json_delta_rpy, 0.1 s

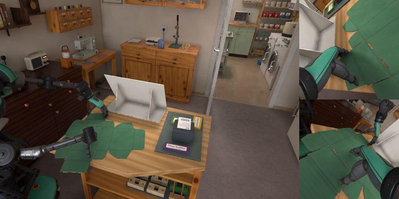R 582 -115 20, -3 11 -99, -26 96 11, 96, tips 16 -12 123, 21 106 124, 4 106 125, -13 107 122, -28 104 102. L 593 190 23, -14 1 -99, -98 11 14, 96, tips 15 12 123, 21 -105 125, 4 -107 125, -13 -107 122, -27 -102 104. Base. Camera 801 -950 791, 11 86 -49, 99 -11 3

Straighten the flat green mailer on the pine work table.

{"right": {"grip": 0.91}, "left": {"position": {"x": -7.4, "y": -0.9, "z": 0.2}, "rotation": {"roll": 0.2, "pitch": 0.1, "yaw": 1.3}, "index": {"index_x": -0.2, "index_y": -1.0, "index_z": -0.9}}}
